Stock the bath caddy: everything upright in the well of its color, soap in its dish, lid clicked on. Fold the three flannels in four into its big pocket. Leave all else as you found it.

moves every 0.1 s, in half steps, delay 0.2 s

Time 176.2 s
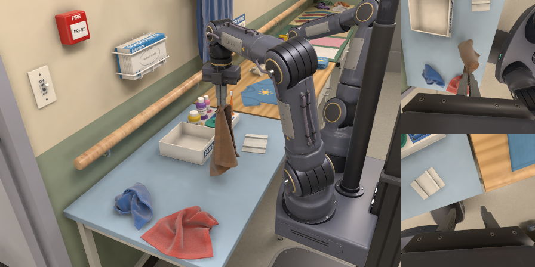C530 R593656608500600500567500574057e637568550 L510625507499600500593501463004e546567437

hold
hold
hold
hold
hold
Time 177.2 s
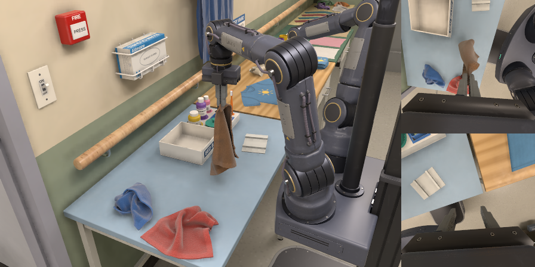C530 R593656608500600500567500574057e637568550 L510625507499600500593501463004e546567437

hold
hold
hold
hold
hold
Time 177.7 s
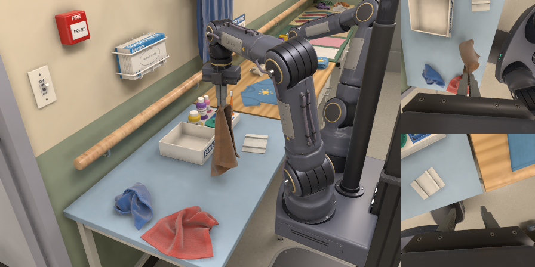C530 R593656608500600500567500574057e637568550 L510625507499600500593501463004e546567437

hold
hold
hold
hold
hold
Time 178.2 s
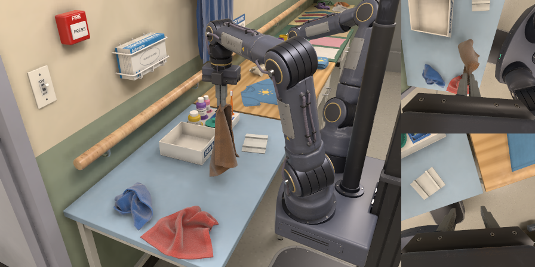C530 R593656608500600500567500574057e637568550 L510625507499600500593501463004e546567437

hold
hold
hold
hold
hold
